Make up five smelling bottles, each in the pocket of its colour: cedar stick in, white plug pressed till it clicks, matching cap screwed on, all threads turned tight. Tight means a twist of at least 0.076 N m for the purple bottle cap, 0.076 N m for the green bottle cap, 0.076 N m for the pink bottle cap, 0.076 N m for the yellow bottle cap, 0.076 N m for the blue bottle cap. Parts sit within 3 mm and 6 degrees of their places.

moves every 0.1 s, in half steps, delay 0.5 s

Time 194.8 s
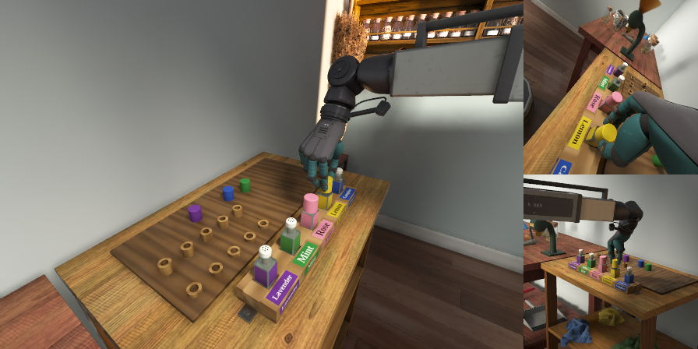C527 R538567372513599509422515439023t514526622i524564623m506564623r492531575l482531567e569510370

R502500503502616499500t502514496r500499496
R502500503503616498500r500499496l500501499
R502500503503618498500
R504500502503618498500
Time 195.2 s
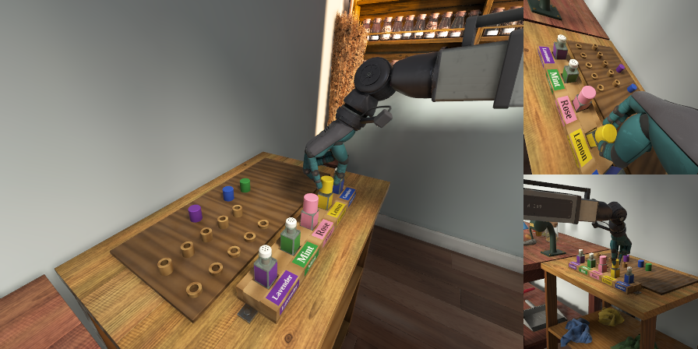C527 R538567372514599494406515532023t514526622i524563623m506563623r492529571l484530562e576510352

R503500500500616497500r500500497l500501499
R502500499500618497500
R502500499500618497500
R502502499499618496500
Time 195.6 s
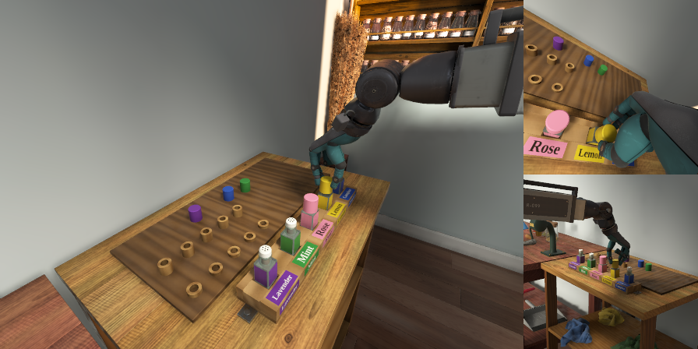C527 R538567372506599485454516587023t515526622i524563623m506563623r492528568l484530559e572510343

R500502497498616497500r500501498
R500500497498616497500
R500500497498616497500
R499502498499618498500
